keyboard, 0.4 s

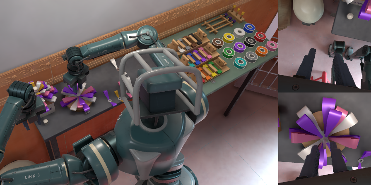R -166 1069 818, 0 100 0, 60 0 80, 22. L -299 994 575, 0 100 1, 82 0 57, 35. Base. Camera 1943, 9 79 60, 99 -11 0

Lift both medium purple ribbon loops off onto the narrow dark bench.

R> f34
